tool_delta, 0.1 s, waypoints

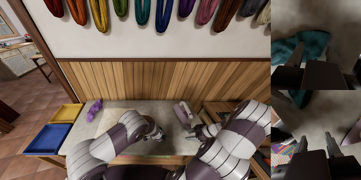R 381 665 298, -45 86 23, 47 1 88, 50. L 185 726 329, 33 88 33, 17 29 -94, 59. Base. Camera 1627, 0 63 77, 100 0 0

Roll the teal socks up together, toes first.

R500499500500499500500 L497502507499500499500 B501500500
